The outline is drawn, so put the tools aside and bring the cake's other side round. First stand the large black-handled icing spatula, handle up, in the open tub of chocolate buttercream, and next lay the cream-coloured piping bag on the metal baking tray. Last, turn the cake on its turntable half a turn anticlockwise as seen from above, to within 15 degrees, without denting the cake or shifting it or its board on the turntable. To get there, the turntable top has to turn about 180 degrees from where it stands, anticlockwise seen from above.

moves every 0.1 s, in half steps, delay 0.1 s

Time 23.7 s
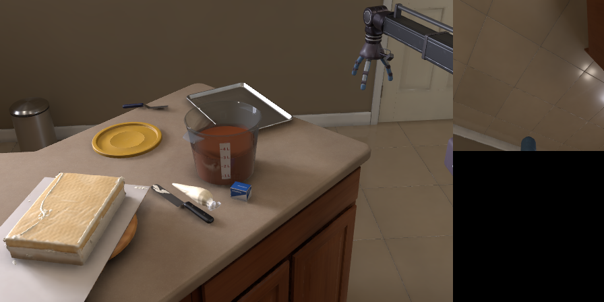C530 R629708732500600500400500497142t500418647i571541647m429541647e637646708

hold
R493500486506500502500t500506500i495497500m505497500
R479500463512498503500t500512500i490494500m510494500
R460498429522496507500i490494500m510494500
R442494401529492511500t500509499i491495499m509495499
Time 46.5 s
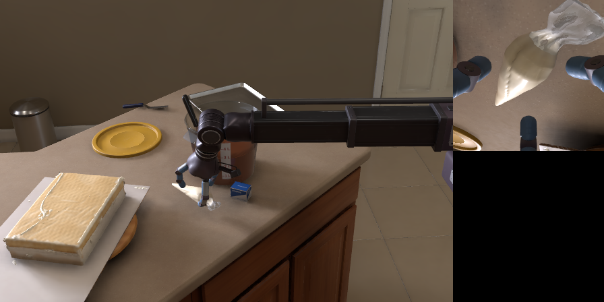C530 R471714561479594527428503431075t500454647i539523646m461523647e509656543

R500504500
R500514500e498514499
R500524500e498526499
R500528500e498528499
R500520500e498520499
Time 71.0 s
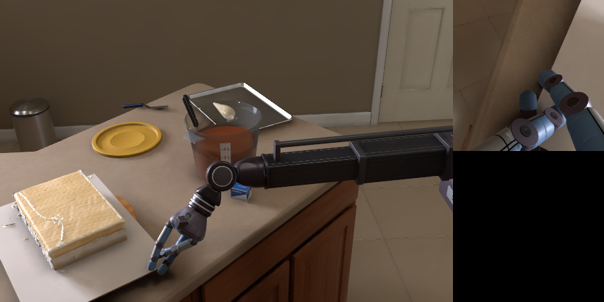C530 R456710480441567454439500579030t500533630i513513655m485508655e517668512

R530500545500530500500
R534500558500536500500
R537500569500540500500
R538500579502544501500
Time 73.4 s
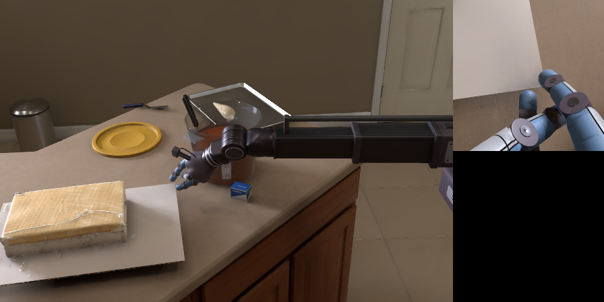C530 R455710565433567531542500591030t500533630i513513655m485508655e521668545

R474498533502518501500
R476498530502516501500
R478498526500512500500
R483500523500510500500
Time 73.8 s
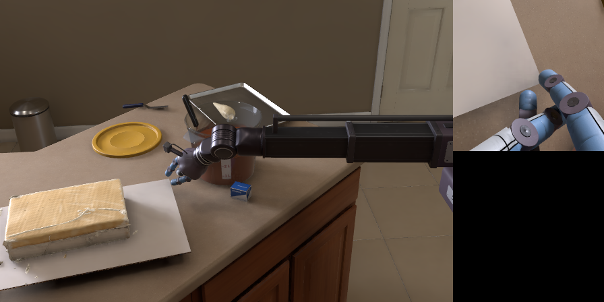C530 R451709571436567538551500586030t500533630i513513655m485508655e515668546

R488500516
R492500509500504500500
hold
hold
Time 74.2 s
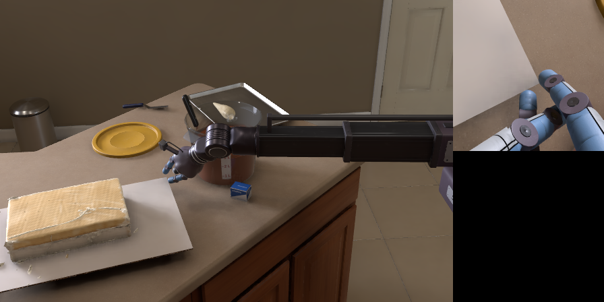C530 R449710573437567540553500585030t500533630i513513655m485508655e512668547

hold
R525498495500496500500
R547498482500490500500
R567498450500478500500
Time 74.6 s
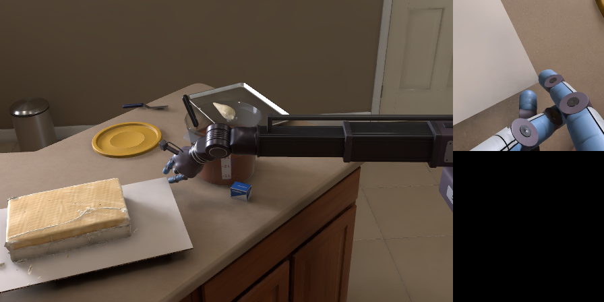C530 R452710572436567539552500586030t500533630i513513655m485508655e516668547

R572498418500466500500
R568500389500458500500
R560500377500454500500
R553500372500452500500
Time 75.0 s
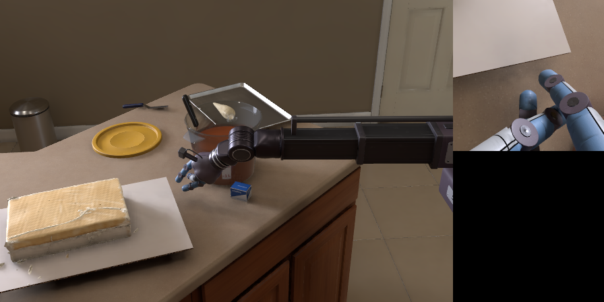C530 R463709556430567524532500595030t500533630i513513655m485508655e531668540

R549500372500452500500
R548500369500452500500
R547500371500452500500
R545500370498452499500
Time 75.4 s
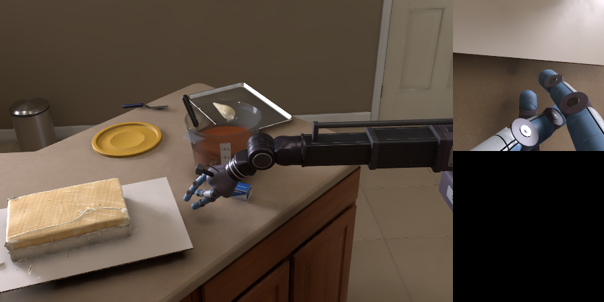C530 R471709534426567505506499600030t500533630i513513655m485508655e542668532

R541500369497452501500
R539500368497452501500
R534500365500452500500
R524500366500452500500
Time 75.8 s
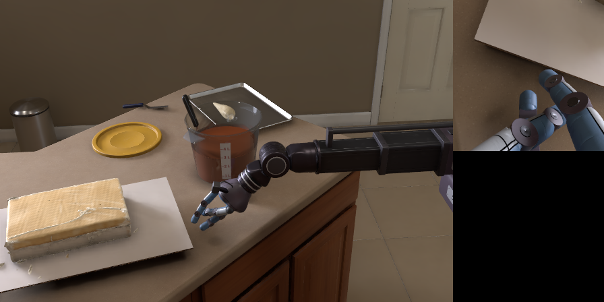C530 R478709511427567484478500598030t500533630i513513655m485508655e548668523

R507500367500452500500
R477500381500456500500
R447500397500460500500
R427500425498470499500
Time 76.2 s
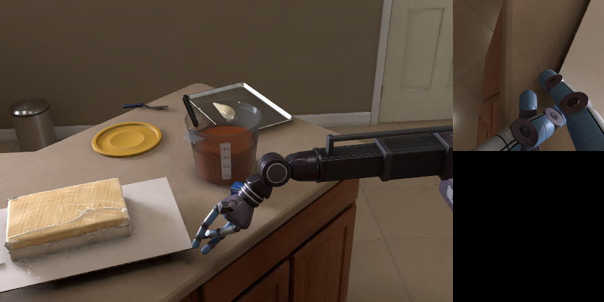C530 R477709490434567467454499589030t500533630i513513655m485508655e542668514

R420500451498480499500
R431500489498498499500
R447498516500512500500
R475498536499520502500
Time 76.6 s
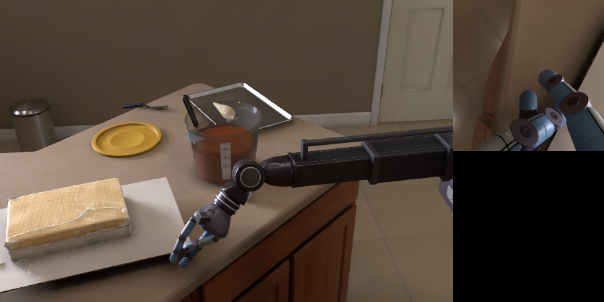C530 R465710485436567463449500586030t500533630i513513655m485508655e529668512

R496498543499524502500
R511498543500524500500
R516500541500522500500
R517500540500522500500
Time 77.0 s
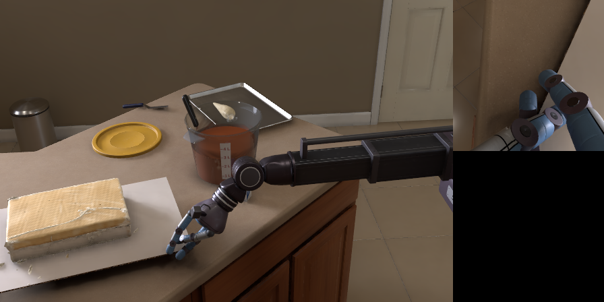C530 R464709492432567471461500592030t500533630i513513655m485508655e531668513

R518500542500522500500
R519500548500526500500
R519500555500528500500
R520500565502530501500
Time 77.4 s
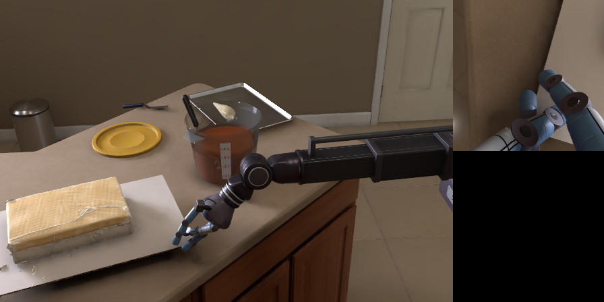C530 R467710500428567481474500597030t500533630i513513655m485508655e536668515

R519500574502530501500
R517500582500530500500
R513500587500528500500
R508500591500526500500
